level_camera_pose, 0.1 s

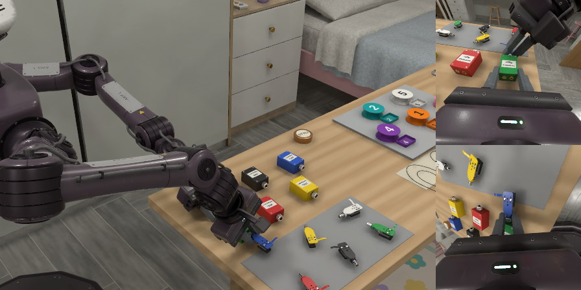R 75 782 866, 36 86 35, -53 50 -68, 15. L 29 779 915, 65 37 -66, -71 0 -70, 40. Camera 803, 0 54 84, 100 0 0
R519695466536586535447550432015 L507695479565537434429500430040

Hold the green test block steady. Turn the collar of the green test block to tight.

R519696467527593526441537428011 L508695479565538434429500430035
